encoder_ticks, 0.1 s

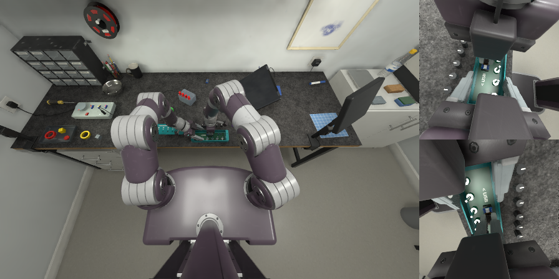R joints -25 57 23 79 0 22 -65, 448 -4 44, 1 0 -100, 100 2 1, 11. L joints 3 49 53 62 73 46 -159, 435 55 46, 1 -69 -72, -100 -1 0, 68. Torso joints 751. Base. Head 0 64. Camera 2 1 856, 44 0 -90, 0 -100 0
1759,2695,2307,2941,2045,2294,1304,11,2081,2610,2650,2758,2873,2574,241,68,751,0,0,2048,2048,2777

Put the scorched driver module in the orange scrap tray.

1759,2665,2304,2959,2045,2310,1304,0,2076,2618,2658,2750,2888,2560,225,68,750,0,0,2048,2048,2777
